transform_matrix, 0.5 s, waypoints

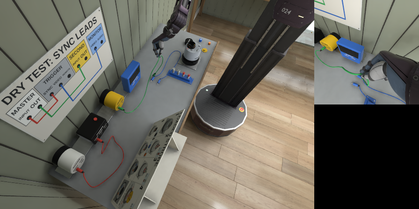R 469 -455 982, 38 30 -87, 17 -95 -26, 0, tips 11 32 105, 20 38 104, 3 42 106, -8 36 47, -18 35 43. Base. Camera 1044 -92 1644, -42 -25 -87, -58 81 5
matrix: 0.911 0.167 0.378 0.469 0.049 -0.952 0.302 -0.455 0.411 -0.257 -0.875 0.982; gripper: 0.000; thumb: 0.011 0.032 0.105; index: 0.020 0.038 0.104; middle: 0.003 0.042 0.106; ring: -0.008 0.036 0.047; little: -0.018 0.035 0.043
base: 0.000 0.000 0.000

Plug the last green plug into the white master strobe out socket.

matrix: 0.884 0.183 0.430 0.509 0.011 -0.928 0.373 -0.421 0.467 -0.325 -0.822 1.023; thumb: 0.014 0.050 0.099; index: 0.017 0.032 0.102; middle: 0.004 0.034 0.101
